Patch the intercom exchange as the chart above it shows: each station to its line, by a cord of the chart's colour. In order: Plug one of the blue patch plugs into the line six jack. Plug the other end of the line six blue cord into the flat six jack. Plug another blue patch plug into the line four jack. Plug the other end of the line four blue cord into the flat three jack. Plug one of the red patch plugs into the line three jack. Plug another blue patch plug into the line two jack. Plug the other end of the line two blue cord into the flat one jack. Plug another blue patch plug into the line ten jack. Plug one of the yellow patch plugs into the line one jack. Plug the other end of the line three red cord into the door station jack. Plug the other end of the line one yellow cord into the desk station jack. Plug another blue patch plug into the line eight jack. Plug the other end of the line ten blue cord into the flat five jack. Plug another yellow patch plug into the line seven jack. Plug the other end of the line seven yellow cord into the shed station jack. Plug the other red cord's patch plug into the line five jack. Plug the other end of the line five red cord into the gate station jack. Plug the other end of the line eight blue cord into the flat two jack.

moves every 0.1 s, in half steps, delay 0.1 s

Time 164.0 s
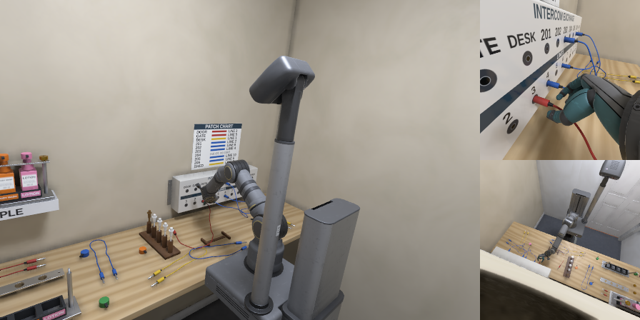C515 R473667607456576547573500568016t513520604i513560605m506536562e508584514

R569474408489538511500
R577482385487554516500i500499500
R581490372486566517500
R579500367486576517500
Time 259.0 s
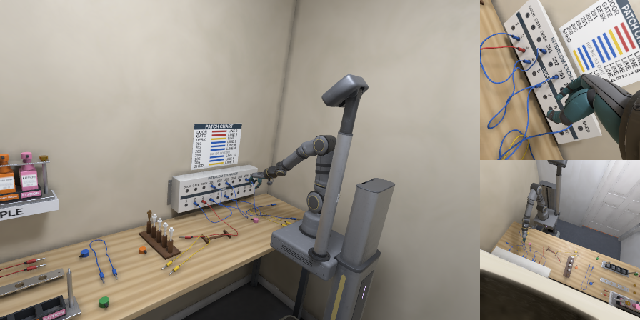C515 R537639626483593533413470539015t513520604i513558605m505537562e604554552

B499443500
B499449500
B500460500
B500475501
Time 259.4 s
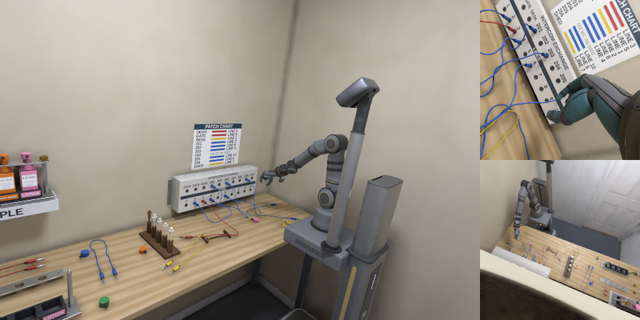C515 R554639642483593533413470539015t513520604i513558605m505537562e622554568

hold
hold
hold
hold
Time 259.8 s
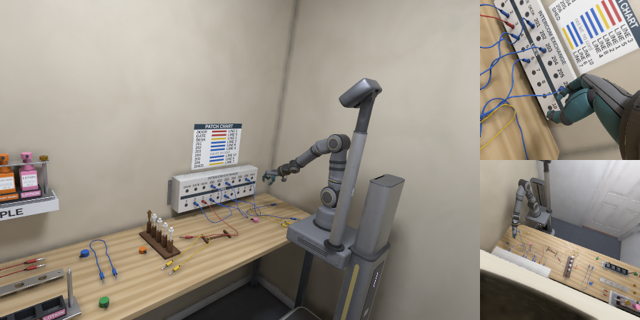C515 R556639644483593533413470539015t513520604i513558605m505537562e626554572

hold
hold
hold
R510504498506500491500
R523508497510498481500
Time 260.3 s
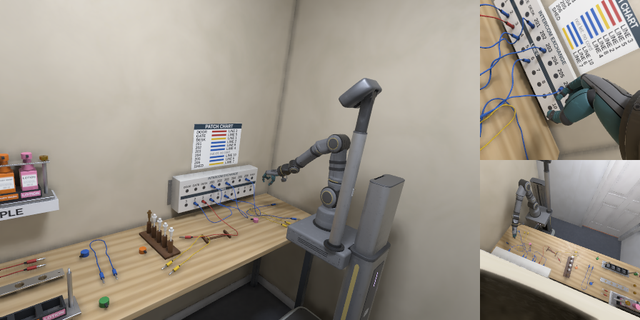C515 R557639644483593533413470539015t513520604i513558605m505537562e626554572

R534514494517494466500
R541518492519490454500
R540520494521488450500
R534520494516488452500
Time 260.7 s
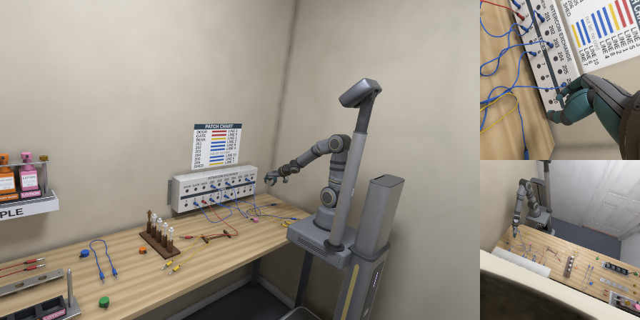C515 R561641644495592539409480535015t513520604i513558605m505537562e627554570

R530516495515486456500
R527518495512484453500
R530522495511480443500
R532528495506474433500
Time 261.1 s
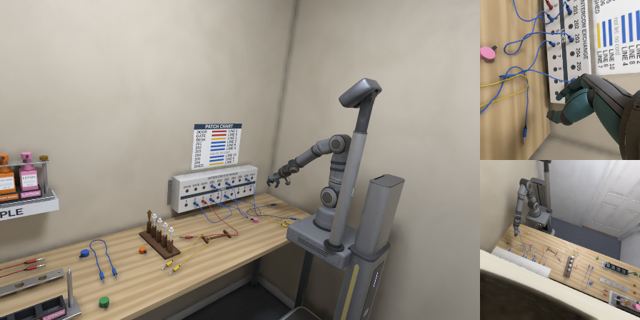C515 R567644643514587548404501528015t513520604i513558605m505537562e628554569

R534530494502470426500
R532532492498466425500e465506522
R531532494492464425500
R528534494485462427500
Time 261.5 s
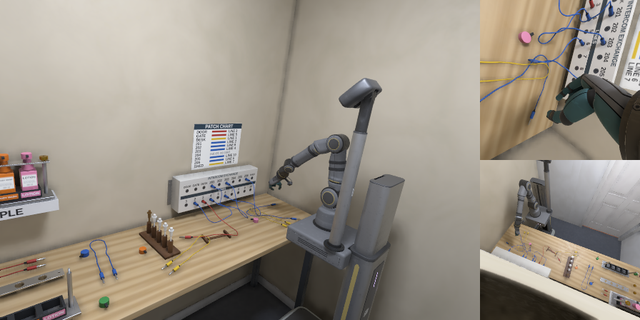C515 R573648642537576554407535514015t513520604i513558605m505537562e624554572

R528532497478462428500
R528534497472462431500
R527534498467460434500
R525534497461460437500
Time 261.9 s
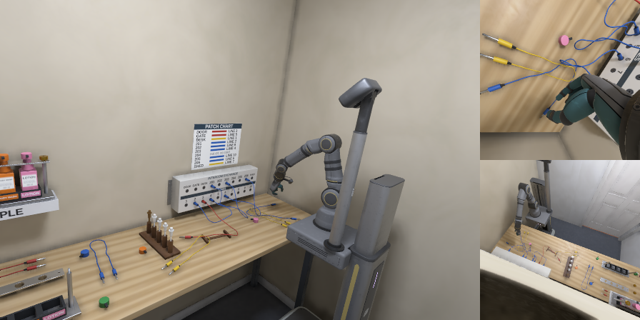C515 R578652641553564556427568492015t513520604i513558605m505537562e616557577

R524534498454462441500
R524536498450462446500
R524536498443464450500
R525536500439464457500
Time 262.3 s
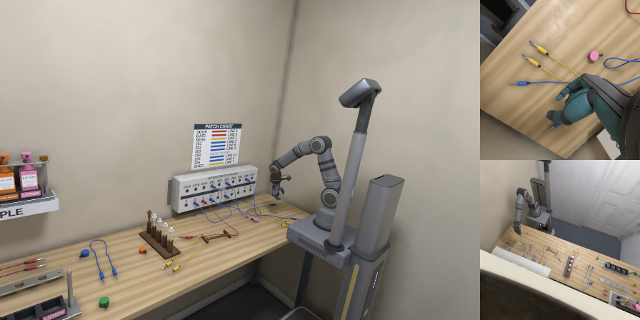C515 R582658641561557555456582463015t513520604i513558605m505537562e608561585

R524536501432468464500
R525538502427470471500
R525538502423472478500
R528540502422474485500
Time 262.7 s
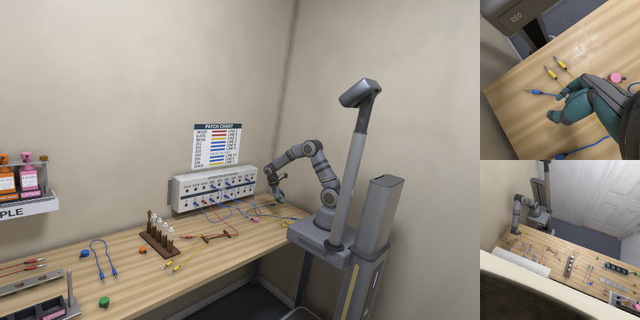C515 R586663640565561546483570430015t513520604i513558605m505537562e601570595

R530542504421478493500
R531544505422482500500
R531544505425488505500
R531546505432492509500
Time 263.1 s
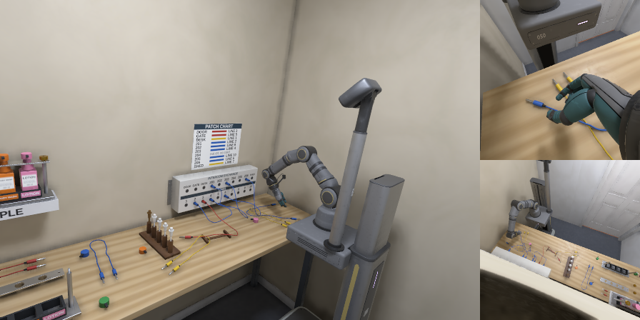C515 R590670640564573525497536407015t513520604i513558605m505537562e600581607

R530546504446496509500
R528546502463498509500
R524542501
R520534500490500504500
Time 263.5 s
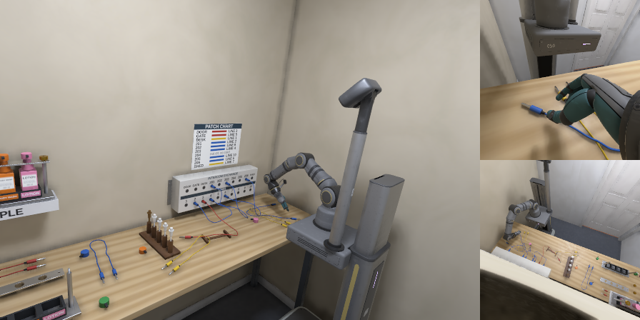C515 R595678640560580503499504400015t513520604i513558605m505537562e601592616

R511522500
hold
R503504500
hold
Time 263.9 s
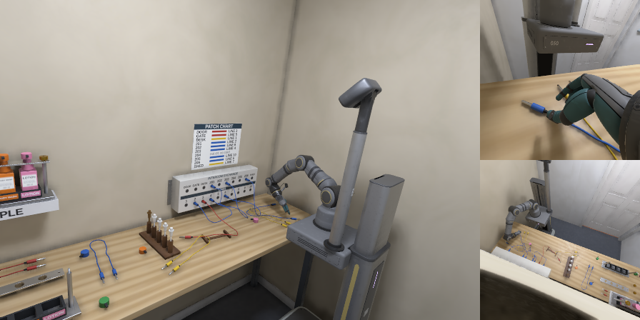C515 R597682640558581499499500400015t513520604i513558605m505537562e602595618

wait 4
R500498500
hold
hold
R513508498
R527520498
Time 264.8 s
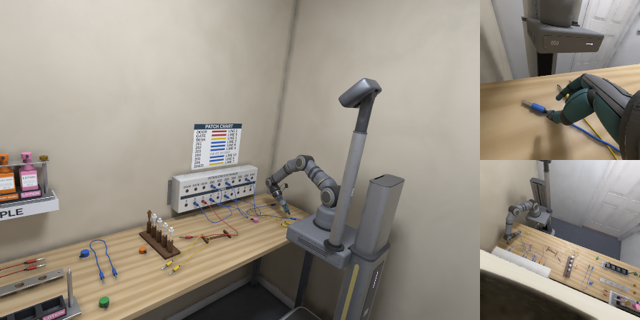C515 R597682640558581500499500400015t513520604i513558605m505537562e602595618

R540532499
R545540499
R540540499
R531536500
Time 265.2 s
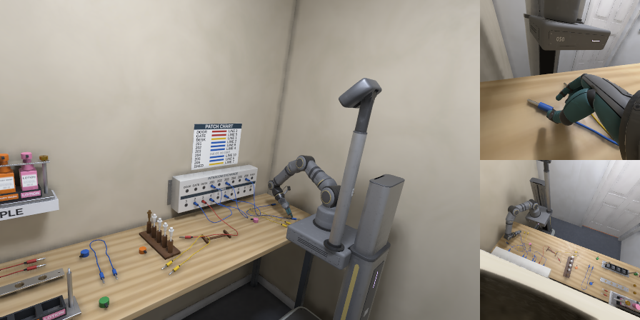C515 R602687639558581499499500400015t513520604i513558605m505537562e604596619

R520528500
R511522500
hold
hold
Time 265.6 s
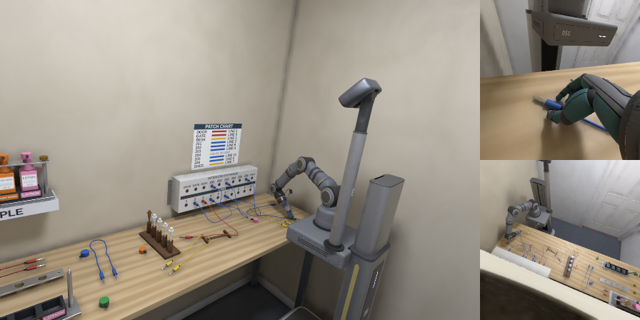C515 R606691639558581499499500400015t513520604i513558605m505537562e605598621

hold
Rt500504500i500497500
Rt500510498i501491498m500500498
Rt501515496i502485496m500500497
hold
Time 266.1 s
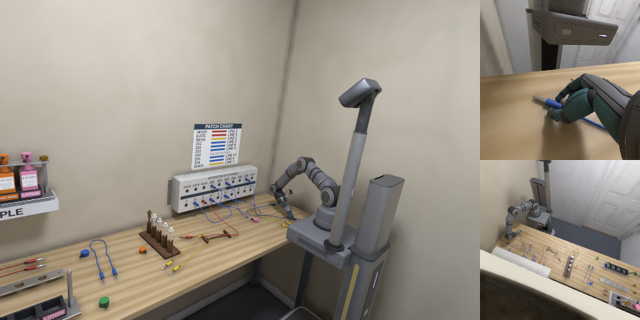C515 R606692639558581500499500400006t514526603i514553604m505537561e605598621

Rt500508498i501493498m500500497
Rt499502500i500498500
Rt499501500i499500500m500500497
Rt499502500i499498500
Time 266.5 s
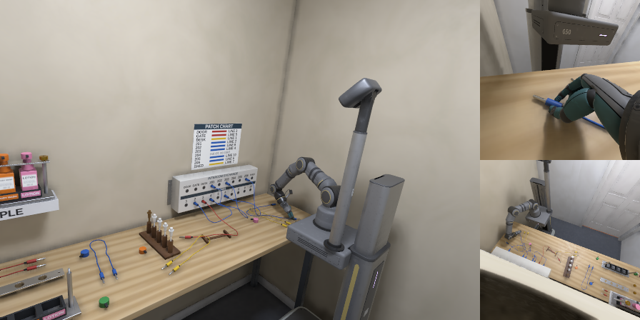C515 R606692639558581500499500400003t514528603i514551604m505537558e605599621

Rt499503499i500496499m500500497
Rt500505499i501494499
Rt500507498i501493498m500500498
Rt500509498i501492498m500501498
Rt500511497i501490496
Ri501489496
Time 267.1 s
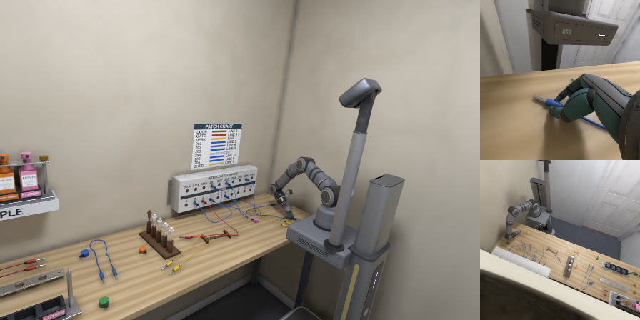C515 R606692639558581500499500400003t514528603i514550604m506537554e605598621

Rt500513496i502487496
hold
hold
hold
hold
